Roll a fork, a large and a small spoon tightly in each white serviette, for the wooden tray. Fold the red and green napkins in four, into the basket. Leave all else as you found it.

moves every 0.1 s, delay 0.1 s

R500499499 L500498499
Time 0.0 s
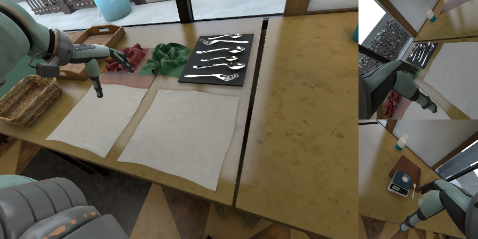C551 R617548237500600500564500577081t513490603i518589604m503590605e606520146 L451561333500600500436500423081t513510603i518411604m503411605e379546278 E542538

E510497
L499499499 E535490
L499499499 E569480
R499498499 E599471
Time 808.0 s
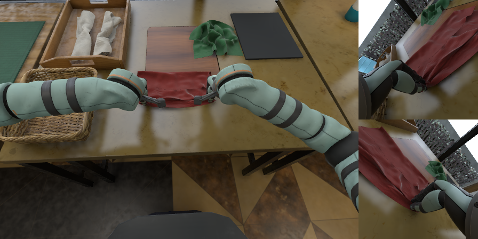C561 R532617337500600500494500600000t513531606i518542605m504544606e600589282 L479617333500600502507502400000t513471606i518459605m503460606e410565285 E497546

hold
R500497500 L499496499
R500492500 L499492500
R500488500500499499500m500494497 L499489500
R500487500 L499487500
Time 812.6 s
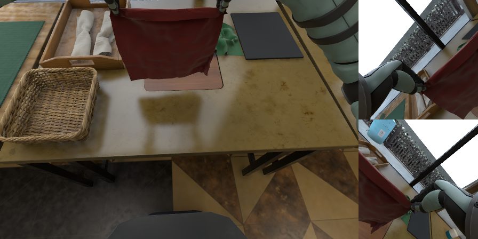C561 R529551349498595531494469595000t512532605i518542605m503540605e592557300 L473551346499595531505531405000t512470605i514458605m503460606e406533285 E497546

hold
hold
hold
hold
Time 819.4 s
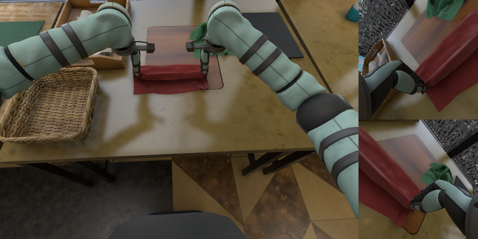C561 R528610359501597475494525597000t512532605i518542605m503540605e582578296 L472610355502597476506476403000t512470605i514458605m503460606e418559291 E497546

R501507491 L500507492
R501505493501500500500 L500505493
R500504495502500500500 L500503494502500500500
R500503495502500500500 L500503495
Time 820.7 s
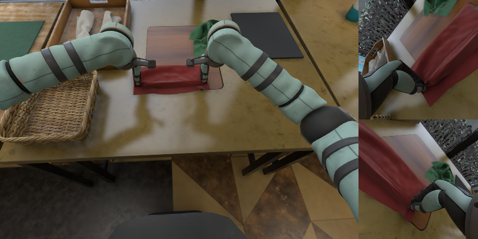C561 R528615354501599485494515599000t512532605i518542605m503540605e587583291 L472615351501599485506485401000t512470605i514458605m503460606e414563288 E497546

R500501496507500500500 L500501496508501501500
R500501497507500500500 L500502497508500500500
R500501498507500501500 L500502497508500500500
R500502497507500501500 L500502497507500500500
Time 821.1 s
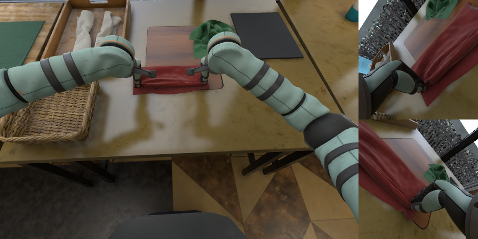C561 R528616354500600496494504600000t512532605i518542605m503540605e589586289 L472616350500600497506497400000t512470605i514458605m503460606e411565286 E497546

L500501498504500500500
hold
hold
hold
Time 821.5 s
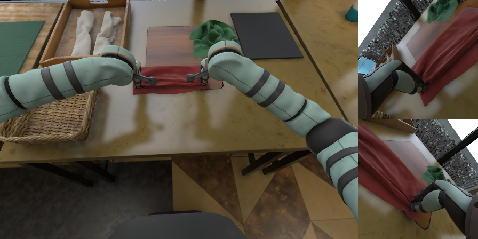C561 R528616354499600500494500600000t512532605i518542605m503540605e590587288 L472617350500600502506502400000t512470605i514458605m503460606e411566285 E497546

R501500499
hold
R500500499
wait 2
Lt502482494
R501500498t501511496i499497498m500502499 L500500498t502489496i503505498m500500499
R501500497t501497499i500509501m500512501 L500500497t501501498i503494500m500488500
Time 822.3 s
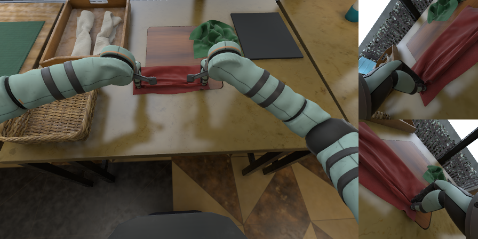C561 R528617354499600500494500600000t512532605i518542605m503540605e590587288 L473617350500600502506502400000t512470605i514458605m503460606e411566285 E497546

R500500496t501487499i499516501m500517501 L500500496t501510499i502483501m500482500
R500499495t501484500i499517500m500514501 L500499496t500513500i501482501m501484500
R500498495t500484500i499515499m500512500 L500499496t500512500i501483499m501485499
R500499496t500494500i500511498 L500499495t500505500i501488498m501489499
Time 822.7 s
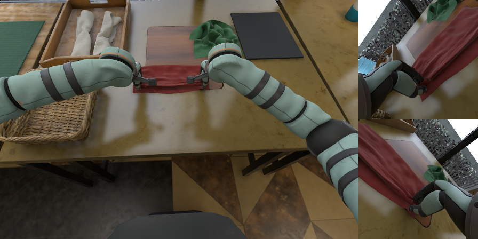C561 R528617352500600500494500600023t513521605i517557606m503556605e591588287 L472617348500600502506502400023t513479605i517443606m503443605e410566284 E497546

R500499496500499499500t500499500i500504499m500503500 L500499495
R500498496i500499500m500501500 L500499496i500500501m500499500
R500499496500500500500i500497501 L501499496500499500500t500498500i500500501m499499501
R500500496 L501499496t500492499i499504500m499501500
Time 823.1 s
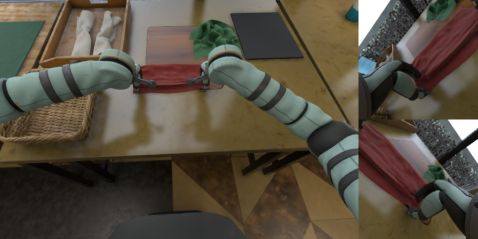C561 R528617351500600500493500600031t513518605i517562605m503561605e591588287 L472617347500600502506502400033t513481604i518435605m504436605e410567284 E497546

L500500497t501488498i499506499m500503500
R500500498 Lt501487497i499507499m500504499
Ri501498500 Lt501490497i500506499m500504499
Lt500496499i500503500m500503500
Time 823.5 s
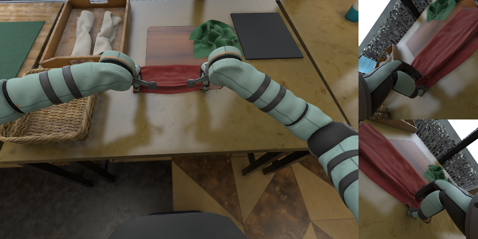C561 R528617350500600501493499600031t513518605i517561605m503561605e591588286 L472618346500600502507502400016t514469602i517442604m504438604e409567284 E497546

Lt499502501i500500501m500501501
Lt499504502i500498501
Rm500499501 L501498499t499505502
R500497499 L501495499
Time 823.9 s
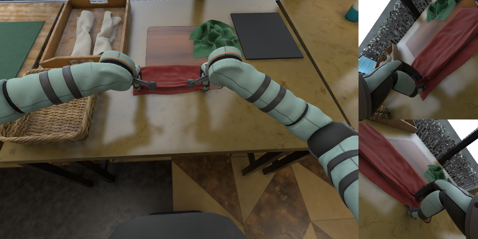C561 R528617350500600501493499600030t513518605i518560605m503560605e591589287 L473617346500600502507502400016t513470603i517442605m503440605e410567284 E497546

R500493499499500500500 L500492499
R501491499 L500490499500501500500t500510501m500501500
R500489499 L500489499t500510501i501498500m500500501
R500489500i499501500m500501499 L500490500
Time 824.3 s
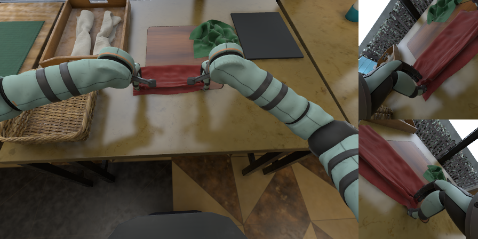C561 R529614350500600500493500600029t513518605i518559605m503560606e591587287 L473614346500600501506501400024t513477604i517441605m503440605e409565284 E497546

Lm500499500
L500497500t500502500
hold
R500498499t500501500i500498500m500499500 Lt500499500m500501500
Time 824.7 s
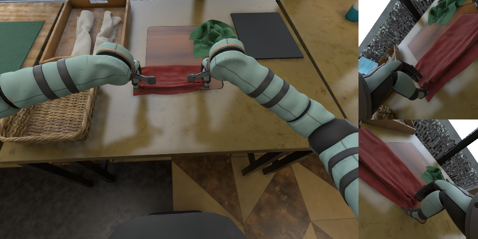C561 R529613350500600500493500600030t513518605i517560605m503561605e591587287 L473613347500600501506501400029t513481604i518440605m503439605e409564284 E497546

R500495503t500503500 L500496502t500498500m500501500
R499491509t500501500i500499500m500500501 L500492508t500493499i499503500m500502500
R498489513t500503499i500498499m500499500 L500489511t500499500i500502500
R498488514t499500500i501500500 L500489512t500501500
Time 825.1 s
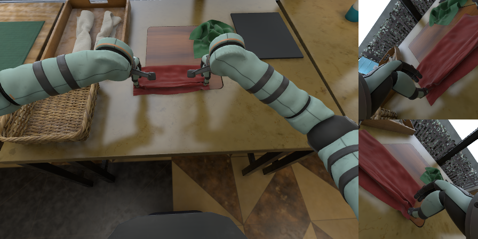C561 R528610354500600500493500600027t513520604i517558605m503560606e589585290 L473610350500600501506501400024t513477604i518441605m503441605e410563286 E497546

R499492515 L500493512
R499498516i500501500 L500497513
R499501516 L499500515
R498501517 L499502515
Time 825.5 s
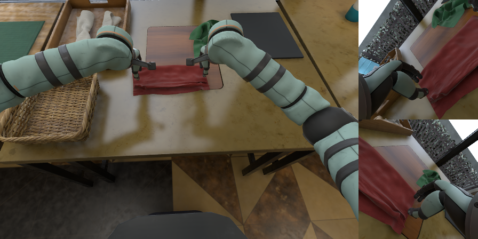C561 R527609361500600499493501600027t512520605i518558605m503559605e586582293 L472609356500600501506501400026t513480604i518441605m503442605e413562287 E497546

R498501517 L500502514
R499501516 L500501514
R499501511 L500500510
hold
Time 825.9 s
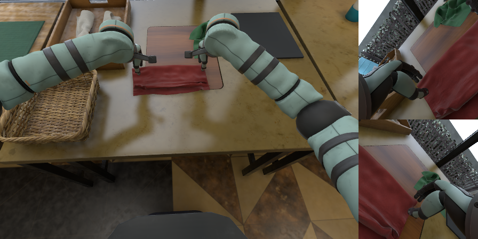C561 R527611368500600499493501600027t512520605i517559605m503559605e582580295 L472611362500600501506501400026t513480604i518441605m503442605e417563289 E497546

hold
hold
R500501498 L498502498
R499504498501501500500 L496506498
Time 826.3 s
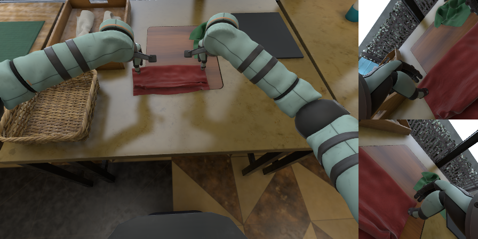C561 R526611369500600500493500600027t512520605i517559605m503559605e582580295 L472611362500600501506501400026t513480604i518441605m503442605e416563289 E497546

R498506498 L495507498500499500500
R498505498 L495507497
R499504498 L497506498
R499504499 L499504499
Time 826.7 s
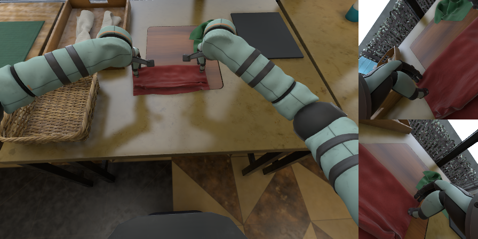C561 R526614368500600500494500600027t512520605i517559605m503559605e582582294 L470615362500600501507501400026t513480604i518441605m503442605e416565288 E497546

R500505499 L501504499
R500504499 L501504499
R500502499
hold
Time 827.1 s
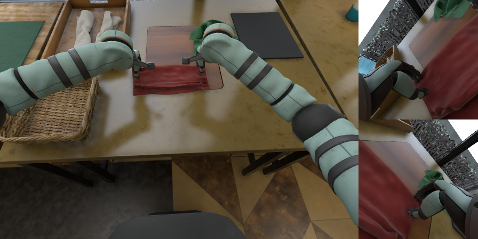C561 R526616368500600500494500600027t512520605i517559605m503559605e581582294 L470617362500600501507501400026t513480604i518441605m503442605e416566287 E497546

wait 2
L500499498
R501500498 L500500498
L500500499
R500499499
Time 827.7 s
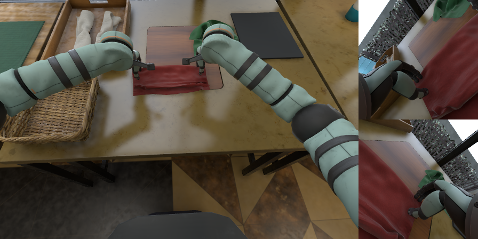C561 R526617368500600500494500600027t512520605i517559605m503559605e581583293 L470617362500600501507501400026t513480604i518441605m503442605e416566287 E497546

L500500499
R500499499
R500499499
hold
hold
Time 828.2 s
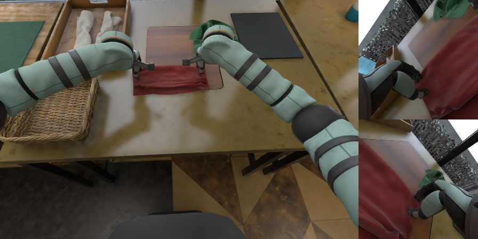C561 R526617368500600500494500600027t512520605i517559605m503559605e581583294 L470617362500600501507501400026t513480604i518441605m503442605e416566288 E497546

hold
R500499499t500505500i500496500m500495500 Lt500496500i500504500m500505500
R500500499
R500501499t500505500 Lm500505500
R500502499t500505500i500496500m500495500 Lt500496500i500504500m500505500
Ri500496500 L500501500i500504500m500505500
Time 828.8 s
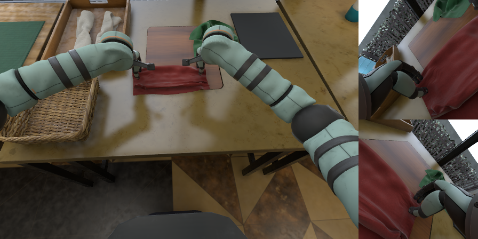C561 R526617369500600501494500600019t512523605i517555605m503554605e581583294 L470617362500600501507501400018t513476604i518445605m503447605e416567288 E497546

Rt501505500m500495500 L500501500t500496500i500504500m500505500
Rt501506500i500496500m500495500 Lt500496500i500504500m500505500
Rt501506499i500496500m500495500 Lt500496500i500504500m500505500
Rt501507499i500496500m500495500 Lt500496500i500504500m500505500
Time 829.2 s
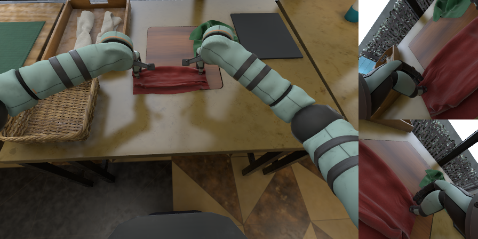C561 R525617369500600500494500600011t512526605i517550605m503549605e581583294 L470617362500600501507501400009t513473604i518450605m503453605e416567288 E497546

Rt501502499i500495500m500495500 Lt500495500i500504500m500505500
Ri500495500m500495500 Lt500495500i500504500m500505500
Ri500495500m500495500 Lt500495500i500505500m500505500
Ri500495500m500495500 Lt500494500i500505500m500505500
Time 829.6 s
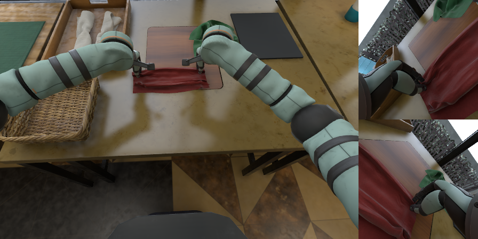C561 R525617369500600501494499600004t512528604i518545605m503544605e581583294 L470617362500600501507501400001t513470605i518455605m503458606e416567288 E497546

Ri500495499m500495500 Lt500498499i500505499
Ri500495499m500496500 Li499506498m500501499
Rt501505499i500497499m500499499 L499501499t501490497m500504498
Rt501511497i499494498m500498498 Lt501484495i499507497m501505497
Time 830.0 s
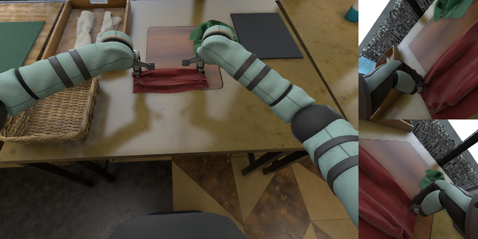C561 R525617369500600501494499600000t512527604i518541605m503539605e581583294 L470617362500600502507502400000t513471605i518458605m503460606e416566288 E497546

Rt502516495i499492496m501496497 L500501499t502480494i499510496m501507497
R501501499m501496498
L500501499i498510496
R501502500
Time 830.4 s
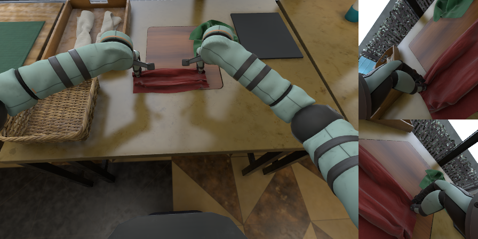C561 R525617369500600500494500600000t513529604i518541605m504540605e581583294 L470617362500600502507502400000t513470606i519458606m504459606e416566288 E497546

Lt501480493
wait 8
R501498499 L500498499
R501494498 L500494499
R500490498 L500490499m500508496
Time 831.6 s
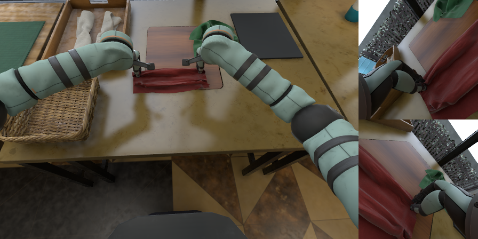C561 R526617368500600500494500600000t513530604i518541605m504540605e581583294 L470617362500600501507501400000t513469606i518457606m504459607e416566288 E497546

R500488497 L500488499500500499500
R500488497500500501500 L500488498
R500488498 L500489498
R500489498 L500489499
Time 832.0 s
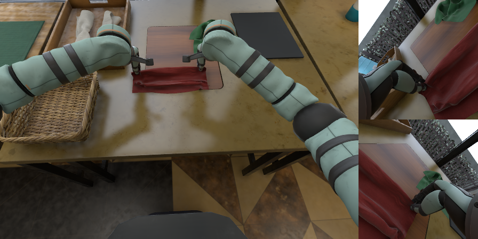C561 R526613368500600500494500600000t513530604i518541605m504540605e582581294 L470612362500600501507501400000t512469606i518457606m502459607e415564288 E497546

R501490498 L501490500
R501493499 L501494499500501500500
R500496499500499500500
L500498499
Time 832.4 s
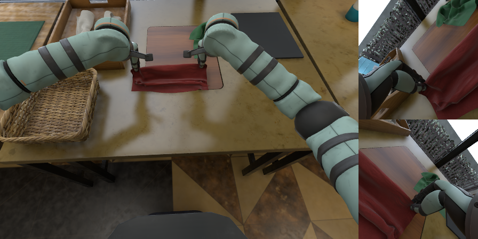C561 R526610367500600500494500600000t513530604i518541605m504540605e582581294 L470609362500600501506501400000t512469606i518457606m502459607e415563288 E497546

hold
hold
R500492495 L500492496
R501485492501500500500 L500485493501500500500
